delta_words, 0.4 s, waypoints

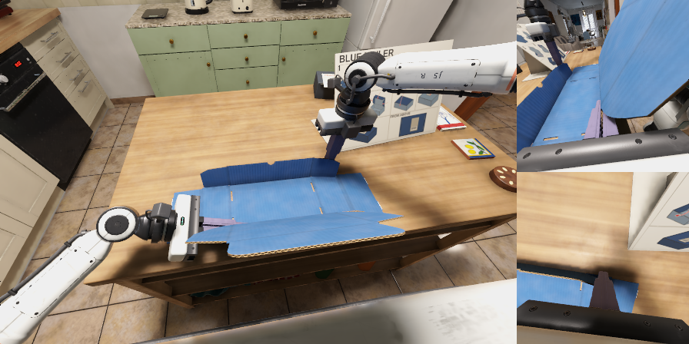R 211 450 407, 0 100 1, 99 0 15, 0. L -27 466 194, 89 43 13, 13 1 -99, 2. Base. Head -9 52. Camera 1359, 0 78 62, 100 0 0

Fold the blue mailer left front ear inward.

R left 8 down 1 near 54 tipaway 0 L left 1 down 3 away 1 ccw 1 close 2 B500500500 E500500
